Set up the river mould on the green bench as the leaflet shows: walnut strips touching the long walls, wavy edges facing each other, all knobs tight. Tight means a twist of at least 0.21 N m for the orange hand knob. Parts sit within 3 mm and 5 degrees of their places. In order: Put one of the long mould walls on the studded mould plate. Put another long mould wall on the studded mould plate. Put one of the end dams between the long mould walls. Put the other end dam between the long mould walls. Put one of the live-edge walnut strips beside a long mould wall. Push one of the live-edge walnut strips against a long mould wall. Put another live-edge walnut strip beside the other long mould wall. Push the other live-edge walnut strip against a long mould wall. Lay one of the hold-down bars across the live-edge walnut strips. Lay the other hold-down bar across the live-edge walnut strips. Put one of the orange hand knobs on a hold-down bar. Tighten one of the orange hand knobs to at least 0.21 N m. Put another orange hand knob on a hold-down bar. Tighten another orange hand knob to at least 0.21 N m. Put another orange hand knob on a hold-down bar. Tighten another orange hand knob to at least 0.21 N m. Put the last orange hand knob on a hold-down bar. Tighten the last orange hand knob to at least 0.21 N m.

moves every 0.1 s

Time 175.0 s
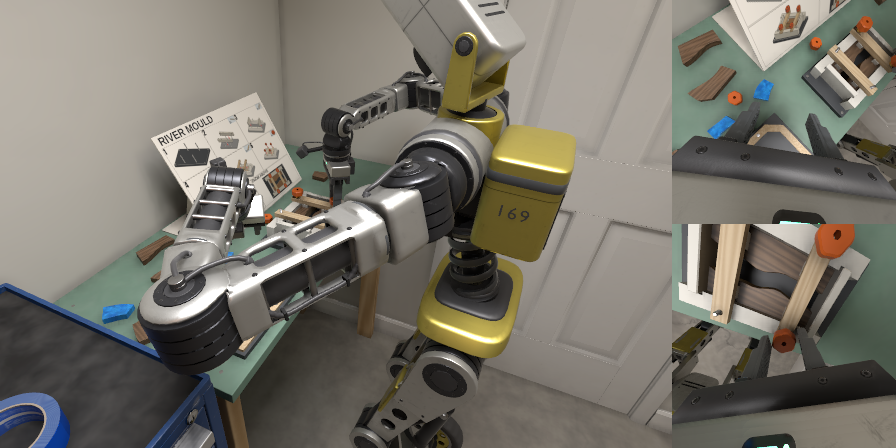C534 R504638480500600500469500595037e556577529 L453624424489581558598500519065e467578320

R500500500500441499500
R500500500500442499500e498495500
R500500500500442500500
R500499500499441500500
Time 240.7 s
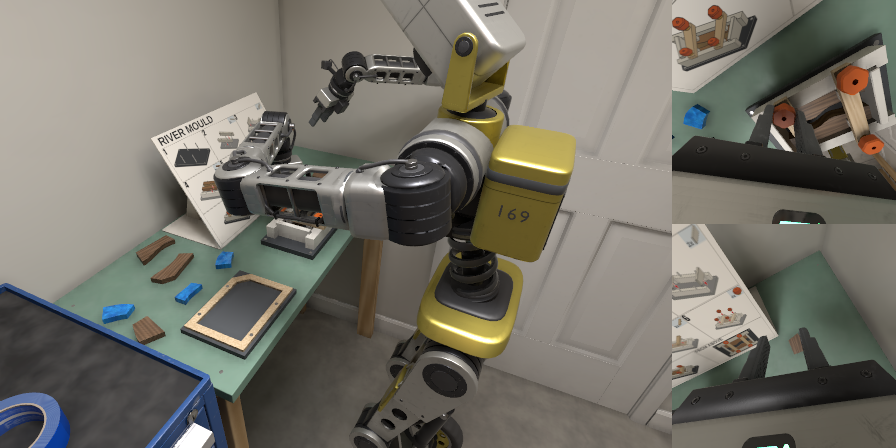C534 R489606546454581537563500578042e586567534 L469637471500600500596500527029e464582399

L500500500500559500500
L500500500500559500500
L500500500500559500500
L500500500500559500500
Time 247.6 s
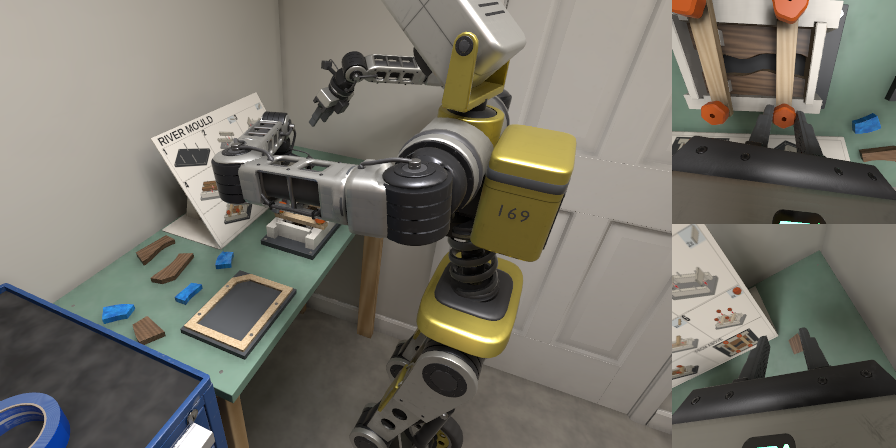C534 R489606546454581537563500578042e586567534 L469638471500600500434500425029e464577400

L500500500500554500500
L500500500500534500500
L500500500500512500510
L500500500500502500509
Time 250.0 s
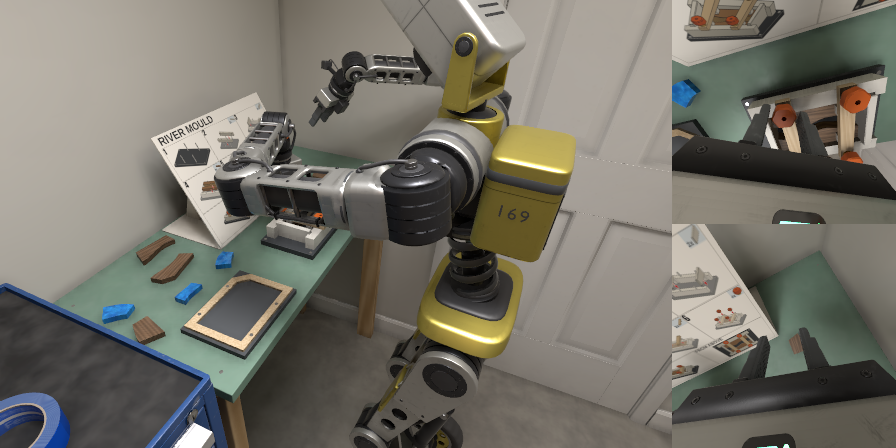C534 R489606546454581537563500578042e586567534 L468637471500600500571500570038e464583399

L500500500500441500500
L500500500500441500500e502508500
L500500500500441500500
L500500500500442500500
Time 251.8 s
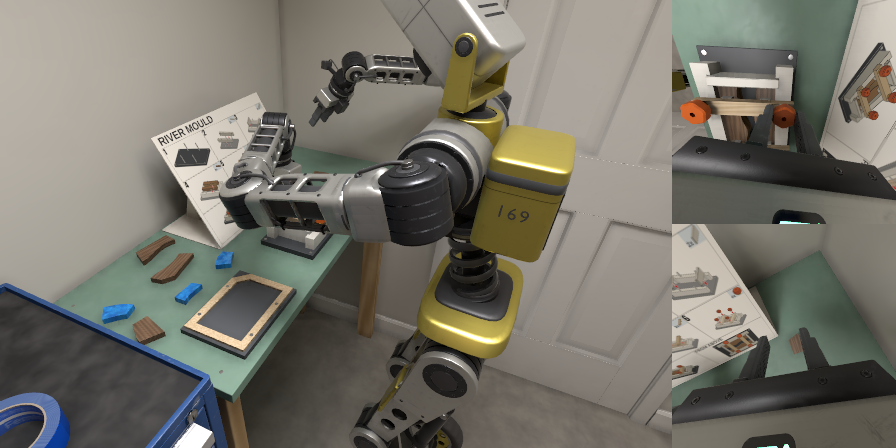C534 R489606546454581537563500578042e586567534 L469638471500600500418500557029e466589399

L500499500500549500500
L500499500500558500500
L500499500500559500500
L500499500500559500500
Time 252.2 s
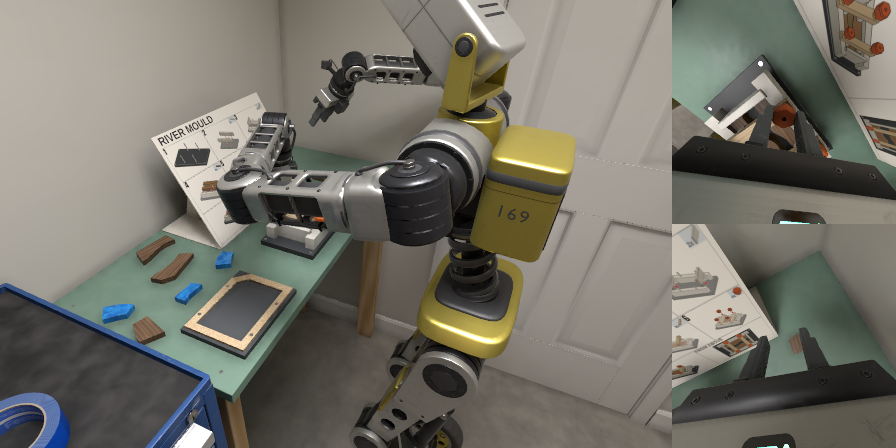C534 R489606546454581537563500578042e586567534 L469638471500600500485500599029e465586399

L500499500500559500500
L500499500500558500500
L500499500500558500500
L500499500500559500500
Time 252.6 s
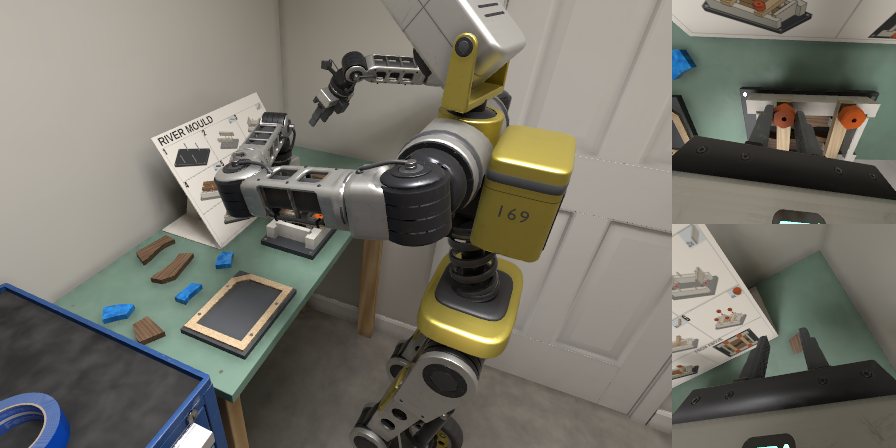C534 R489606546454581537563500578042e586567534 L469638471500600500567500574029e464583399

L500499500500559500500
L500499500500559500500
L500499500500559500500e500498500
L500499500500559500500
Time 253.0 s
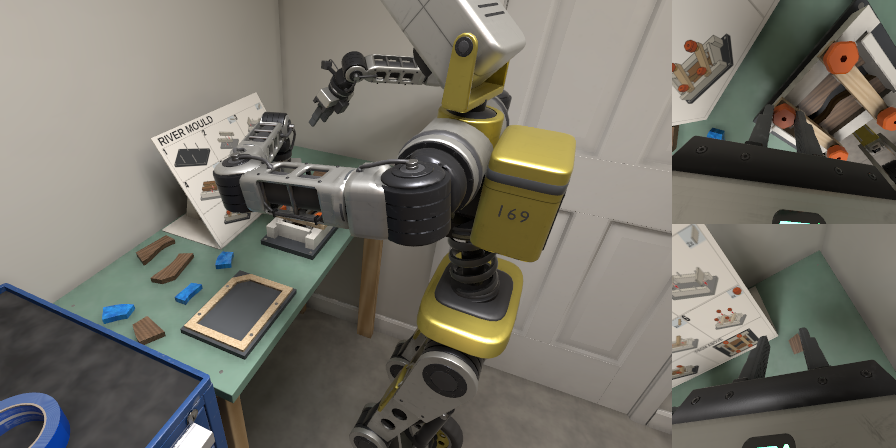C534 R489606546454581537563500578042e586567534 L469638471500600500600500494029e464581399

L500499500500559500500
L500499500500558500500
L500499500500558500500
L500499500500559500500
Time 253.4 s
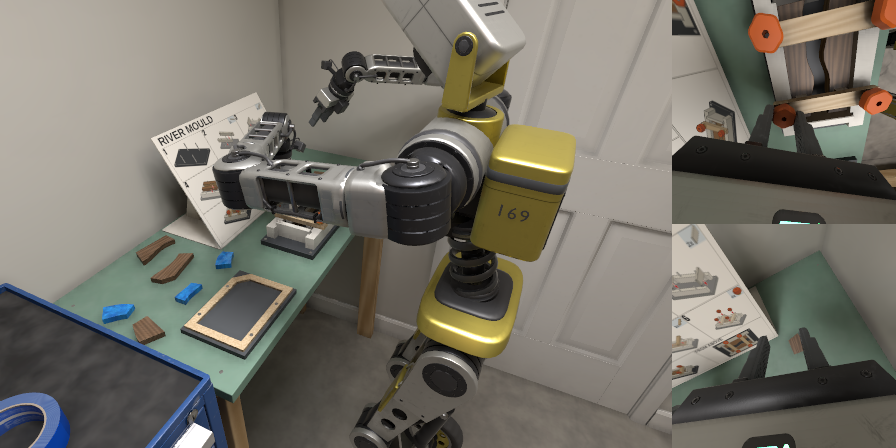C534 R489606546454581537563500578042e586567534 L469638471500600500558500419029e464580399

L500499500500559500500
L500499500500559500500
L500499500500559500500
L500499500500559500500
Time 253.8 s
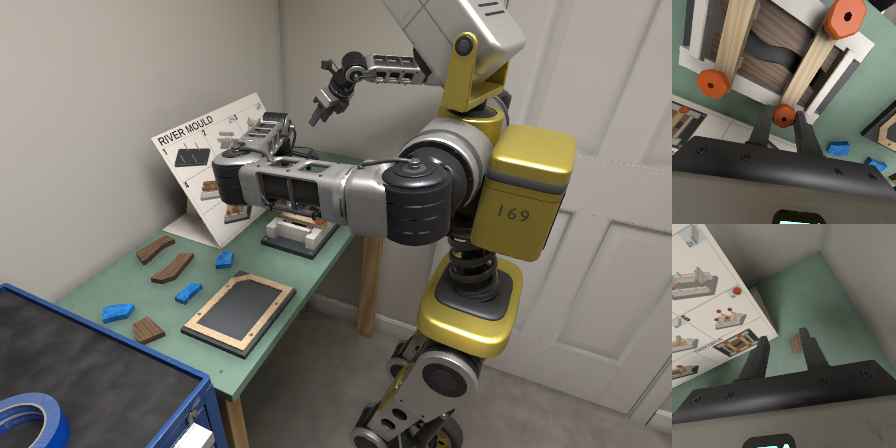C534 R489606546454581537563500578042e586567534 L469638471500600500473500404029e464578400

L500499500500559500500
L500499500500558500500
L500499500500554500500
L500499500500534500500
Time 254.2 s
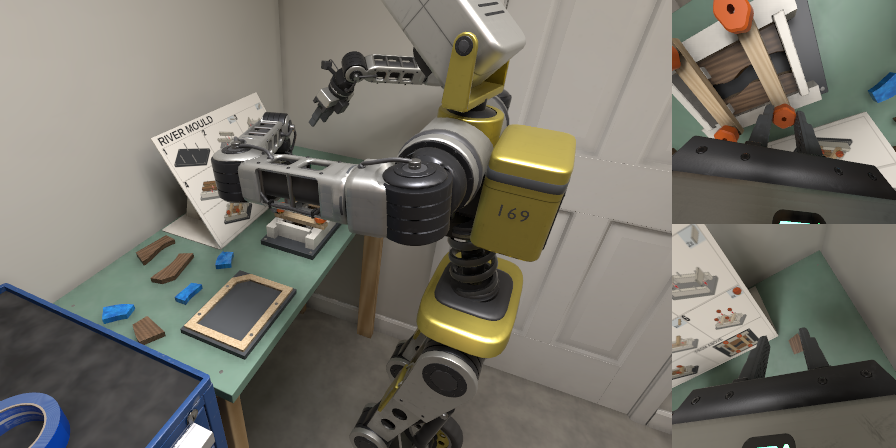C534 R489606546454581537563500578042e586567534 L469638471500600500409500458029e463577400

L500499500500512500510
L500499500500502500508
L500499500
hold
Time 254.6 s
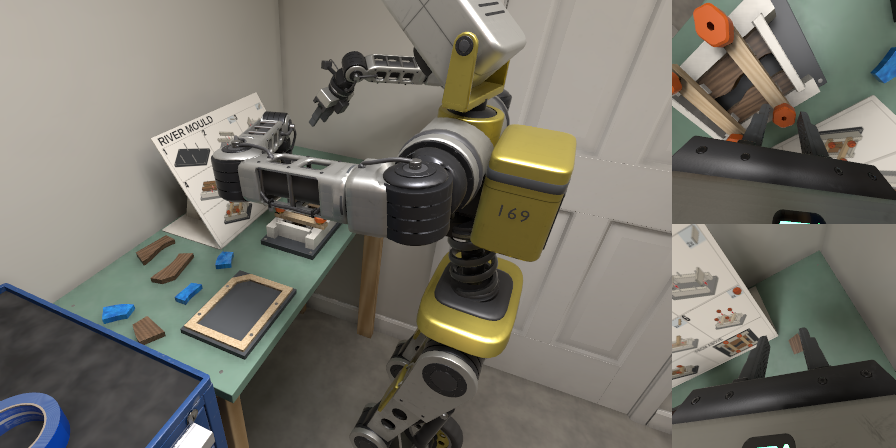C534 R489606546454581537563500578042e586567534 L468637471500600500405500469039e463576400

L500500500500496500500
L500500500500475500500
L500500500500453499500
L500501500500443499500
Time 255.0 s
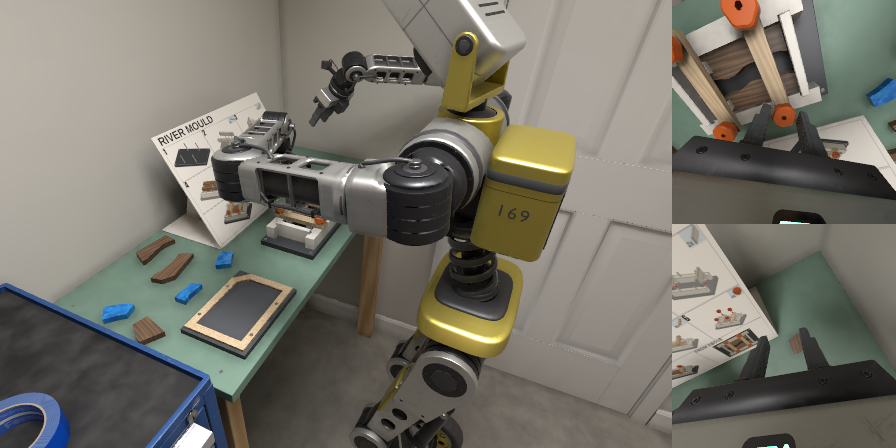C534 R489606546454581537563500578042e586567534 L468637471500600500423500436037e463577400

L500501500500442500500e501507501
L500500500500442500500
L501500500500441500500
L500500500500441500500
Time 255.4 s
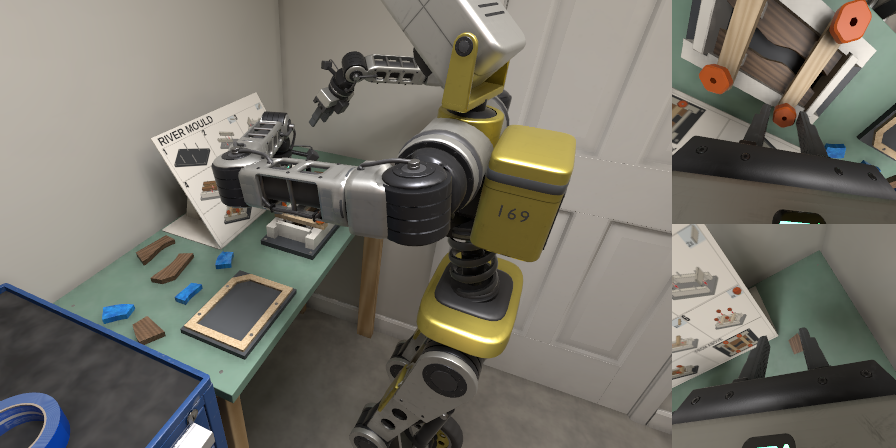C534 R489606546454581537563500578042e586567534 L468638471500600500501500400037e464579399

L500500500500441500500
L500500499500441500500
L500500500500442500500
L500500500500442500500
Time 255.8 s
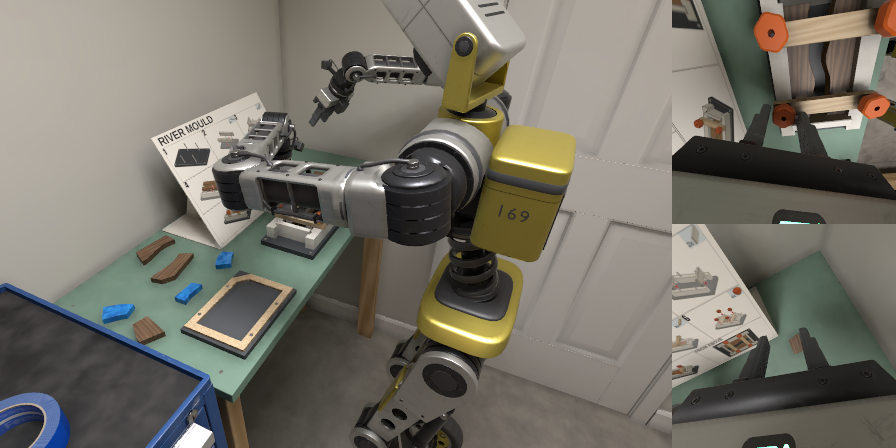C534 R489606546454581537563500578042e586567534 L469638471500600500578500438037e464580399

L500500500500441500500
L500500500500441500500
L500500500500441500500
L500500500500441500500
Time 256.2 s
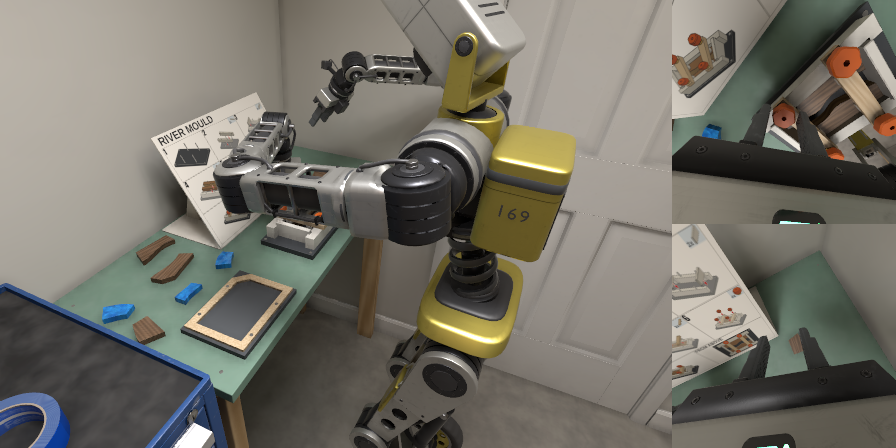C534 R489606546454581537563500578042e586567534 L469638471500600500597500522037e464582399

L500500500500442500500
L500500500500442500500
L500500500500441500500e502508500
L500500500500441500500
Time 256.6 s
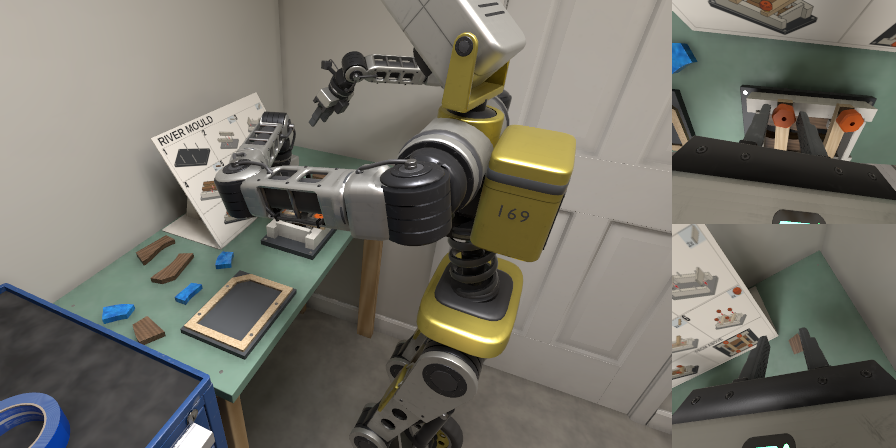C534 R489606546454581537563500578042e586567534 L468638471500600500544500590037e465584399

L501500500500442500500
L501500500500442500500
L500500500500441500500
L500500500500441500500
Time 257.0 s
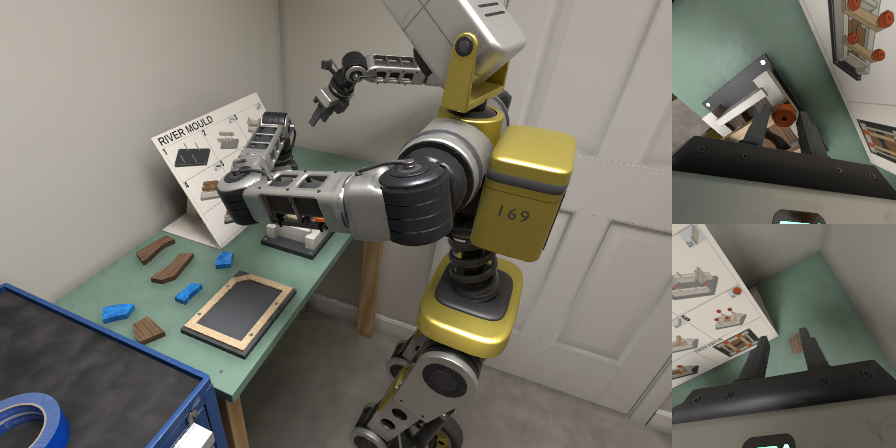C534 R489606546454581537563500578042e586567534 L469637471500600500457500590037e465587399

L500500500500445500463
L500500500499466500500
hold
L500500500500499500500
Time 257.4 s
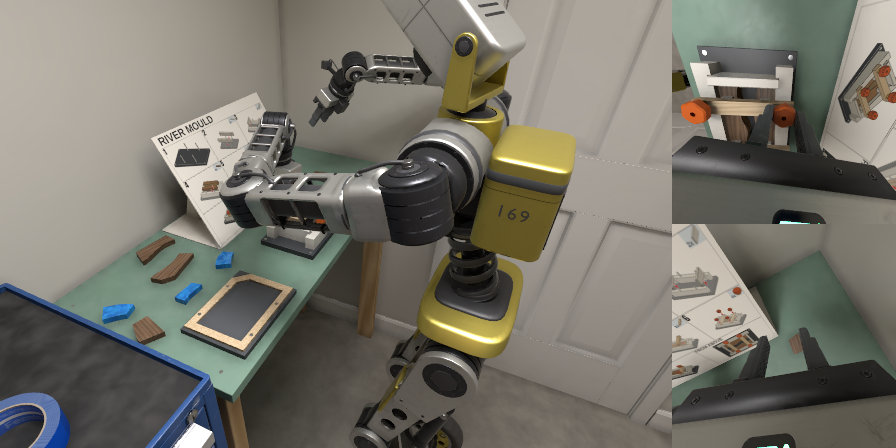C534 R489606546454581537563500578042e586567534 L469637471500600500418500557030e466589400

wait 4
L500501500
hold
hold
L500501500500523500500
L500501500500546500500
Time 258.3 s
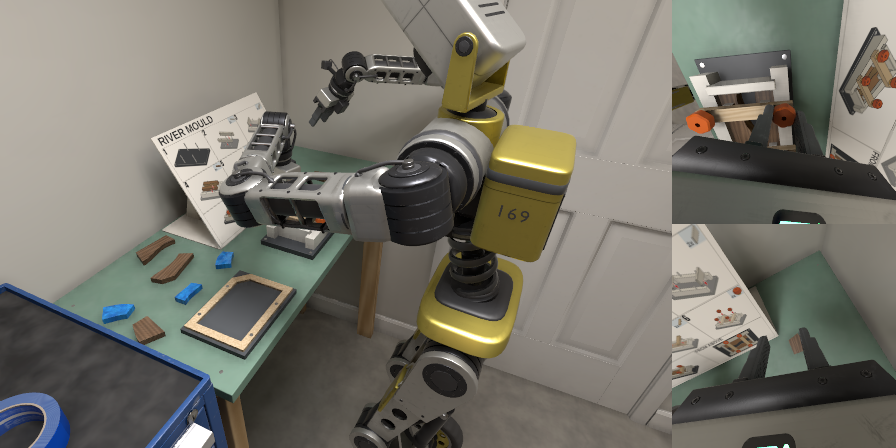C534 R489606546454581537563500578042e586567534 L469637471500600500434500575030e466588399

L500501500500554500500
L500501500500554500500
L500501500500555500500
L500501500500555500500
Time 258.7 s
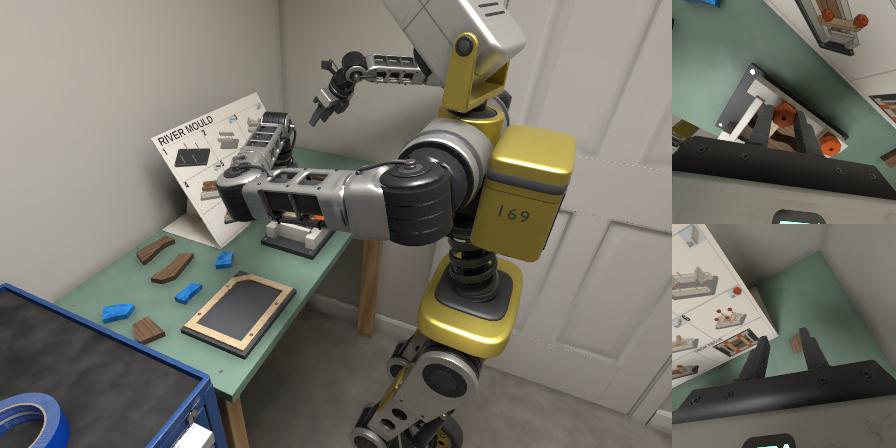C534 R489606546454581537563500578042e586567534 L469638471500600500511500599030e465585399

L500501500500554500500
L500501500500554500500
L500501500500555500500
L500501500500555500500
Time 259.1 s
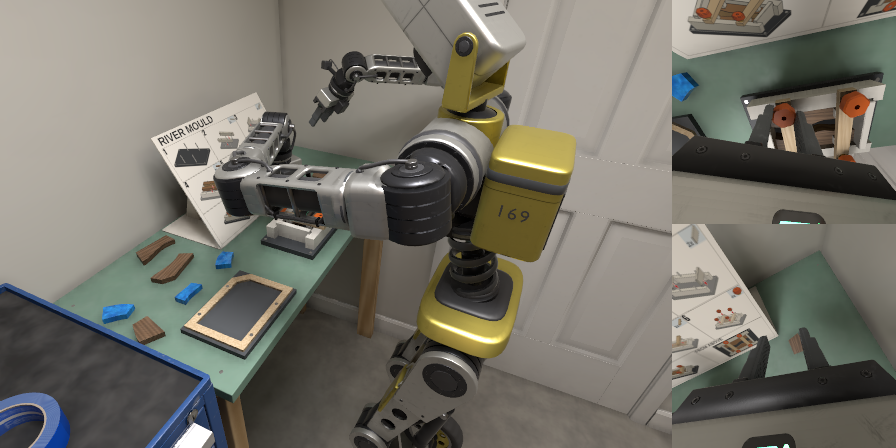C534 R489606546454581537563500578042e586567534 L469638471500600500580500559030e464583399

L500501500500555500500
L500501500500555500500
L500501500500555500500
L500501500500555500500
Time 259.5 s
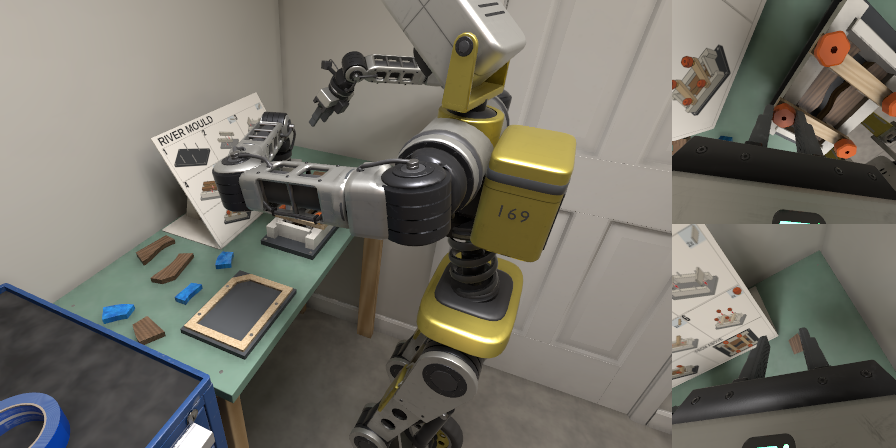C534 R489606546454581537563500578042e586567534 L469638471500600500598500480030e464581399

L500501500500554500500e500500500
L500501500500554500500
L500501500500555500500
L500501500500555500500
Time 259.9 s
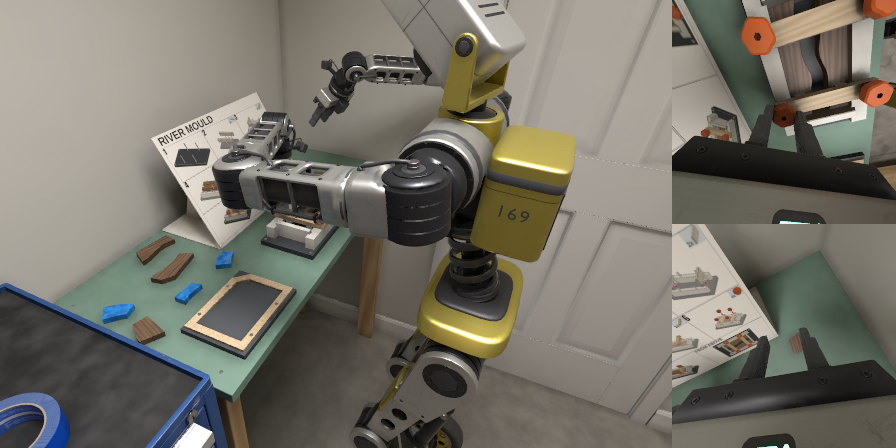C534 R489606546454581537563500578042e586567534 L469638471500600500551500414030e464580399

L500501500500555500500
L500501500500555500500
L500501500500555500500
L500501500500554500500
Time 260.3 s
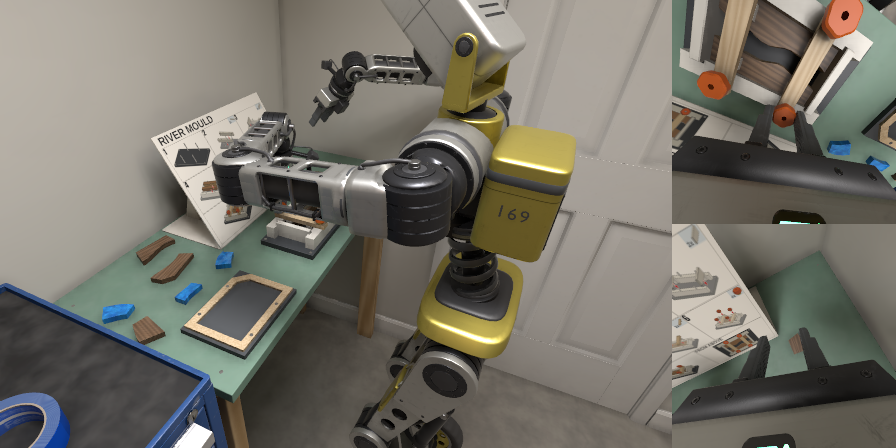C534 R489606546454581537563500578042e586567534 L469638471500600500472500404030e464578400

L500501500500550500500
L500501500500545500500
L500501500500535500500
L500501500500525500500
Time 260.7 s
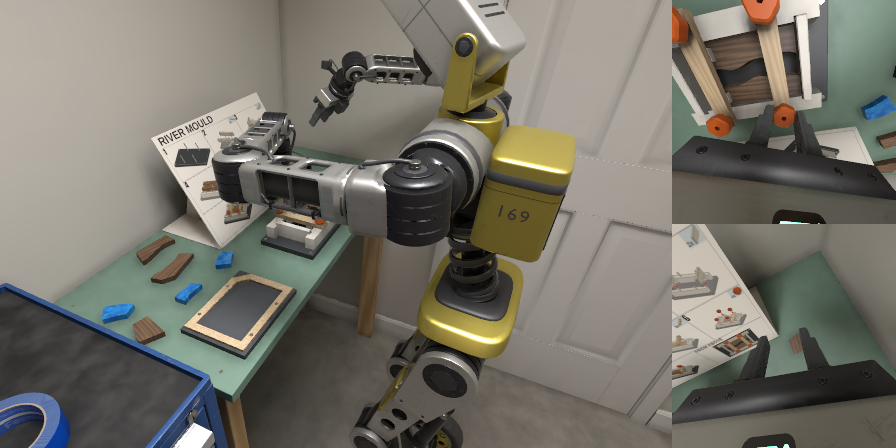C534 R489606546454581537563500578042e586567534 L469638471500600500424500435029e464577400

L500501500500515500500
hold
hold
L500501500500502500513
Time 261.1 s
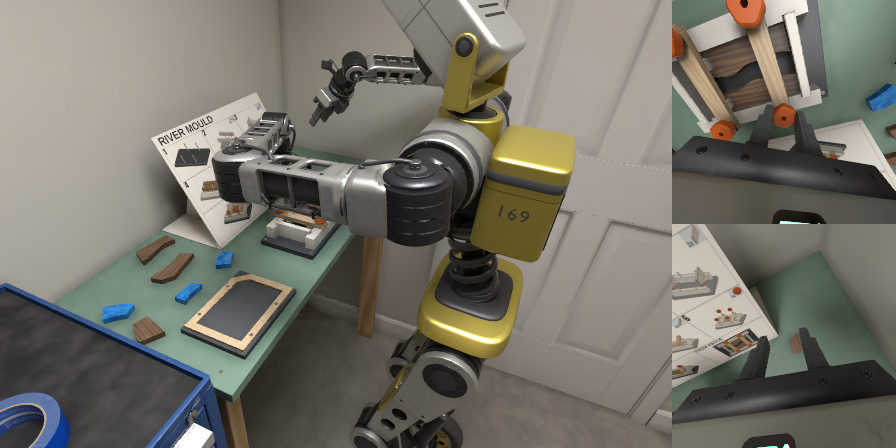C534 R489606546454581537563500578042e586567534 L469638471500600500419500441029e464577400

hold
hold
hold
hold
hold
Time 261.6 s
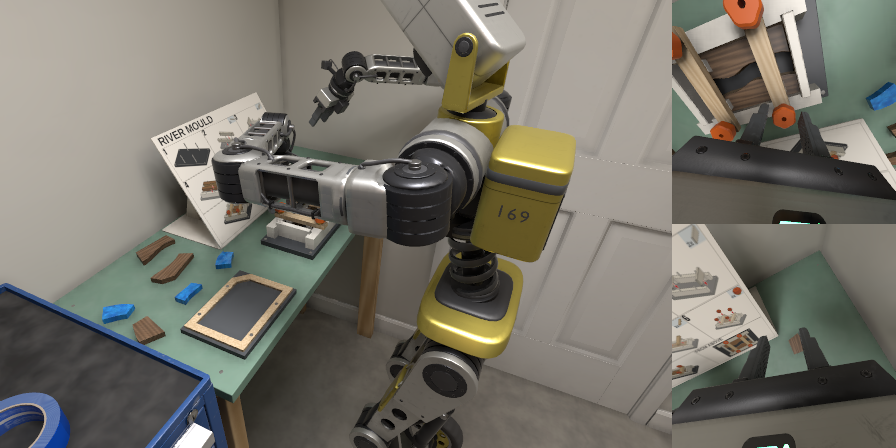C534 R489606546454581537563500578042e586567534 L469638471500600500418500443042e464577400

L500489499500499500500
L499479496499494499500
L497480486498480496500
L494486477496465493500
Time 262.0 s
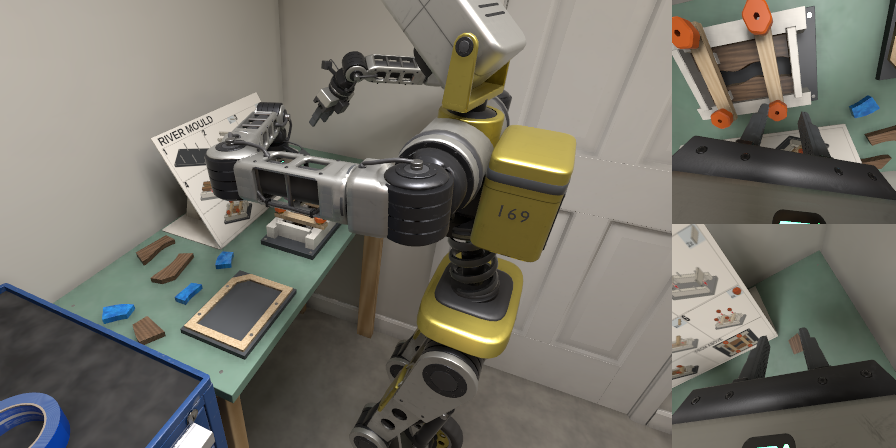C534 R489606546454581537563500578042e586567534 L468631467505600498432502426042e462574397

L493492472495458491500
L494495471495457490500
L494496472497456490500
L493496473499455490500
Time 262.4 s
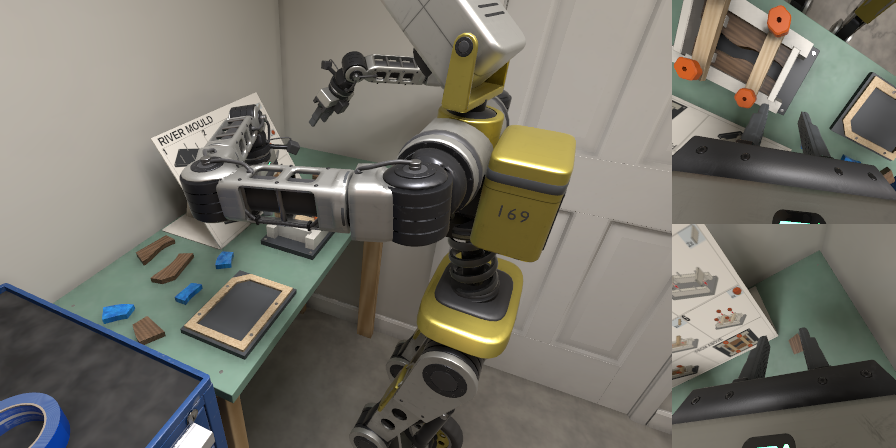C534 R489606546454581537563500578042e586567534 L465628455520598502493503400042e457576384

L493496474501456489500
L492497474502456489500
L491496475503456490500
L491496475505456490500
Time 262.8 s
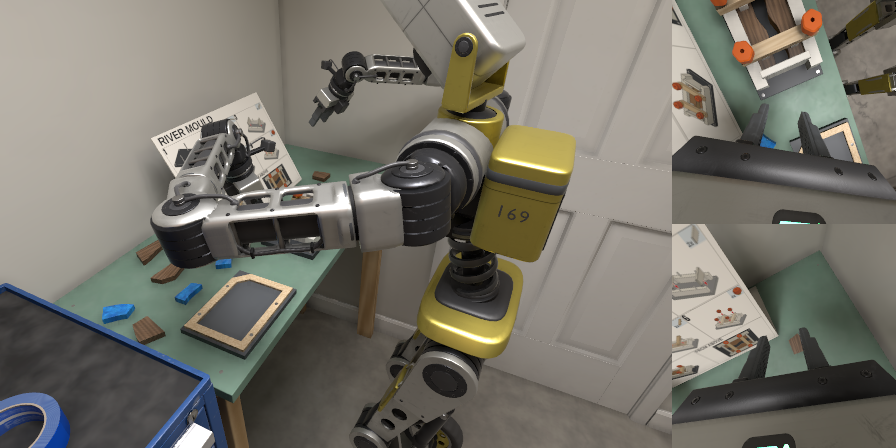C534 R489606546454581537563500578042e586567534 L462627443527593523557504418042e454579362

L490496475506456491500
L488495476507456492500
L487495476508456494500
L487496476508458495500
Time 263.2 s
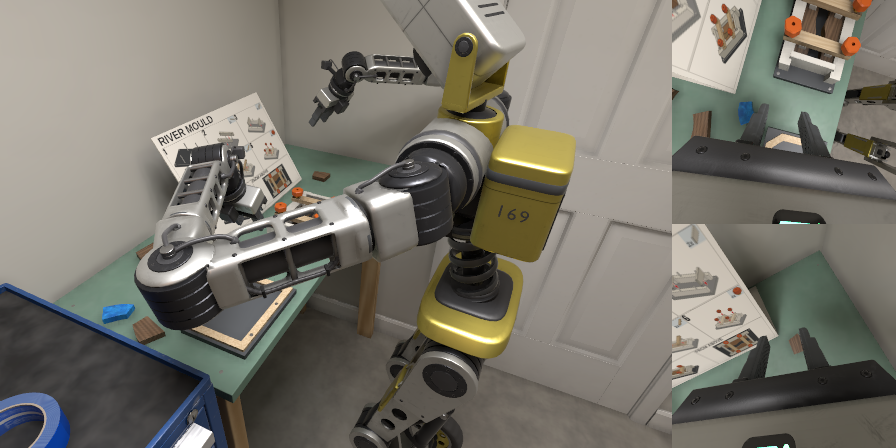C534 R489606546454581537563500578042e586567534 L457625432511587548596503472042e459581337

L488496478508463496500
L489497482507468498500
L492498487505476499500
L495499491504484499500
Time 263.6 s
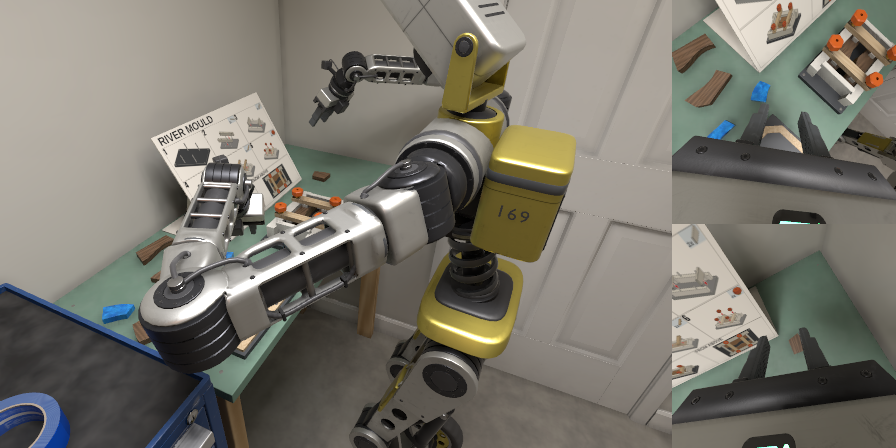C534 R489606546454581537563500578042e586567534 L453623425491581557599501515042e466579322

L497499495502492499500
hold
hold
hold
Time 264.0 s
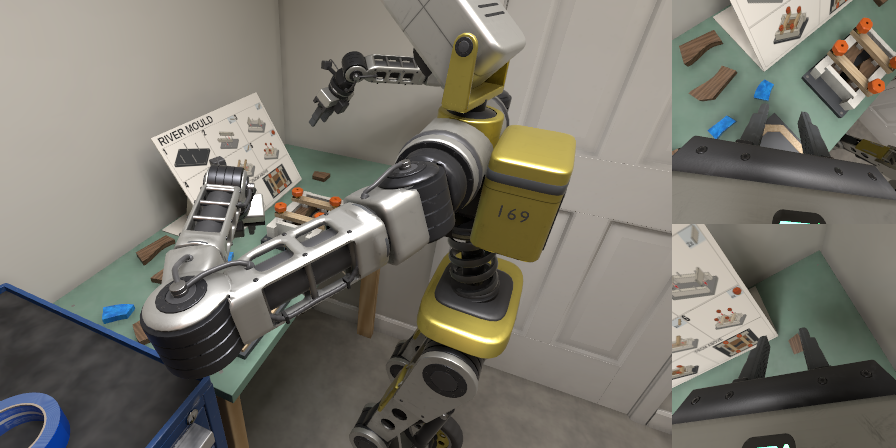C534 R489606546454581537563500578042e586567534 L452623424489581558598500519042e467579320

hold
hold
hold
hold
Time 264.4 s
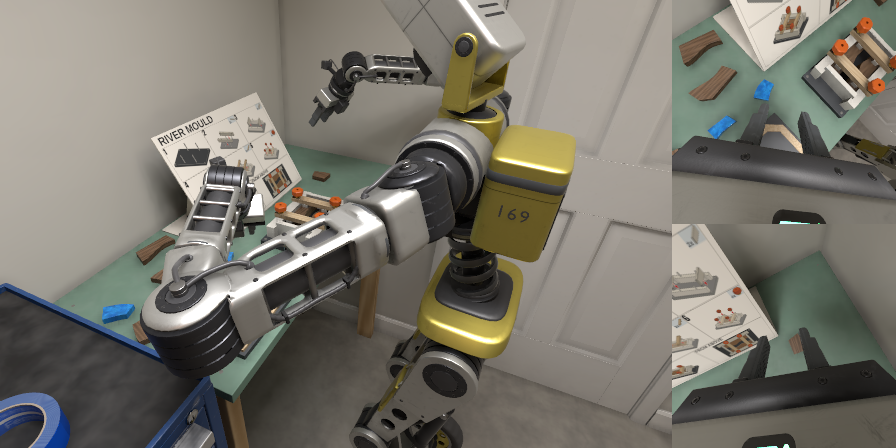C534 R489606546454581537563500578042e586567534 L452623424489581558598500519042e467579320

hold
hold
hold
hold
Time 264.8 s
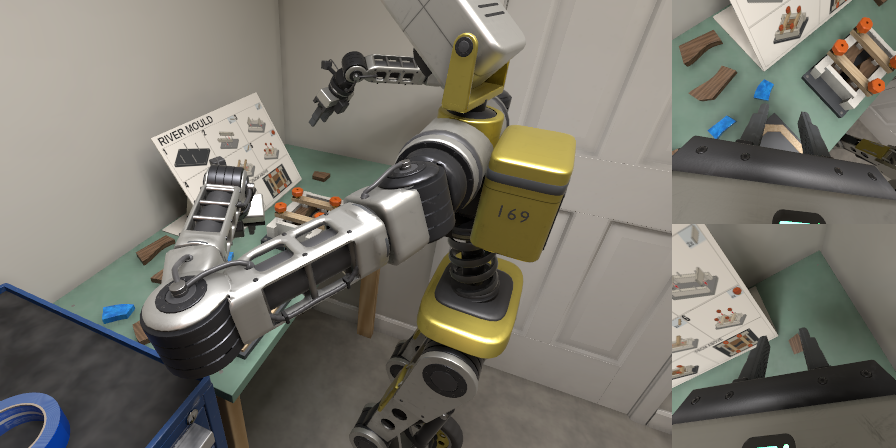C534 R489606546454581537563500578042e586567534 L452623424489581558598500519042e467579320

done
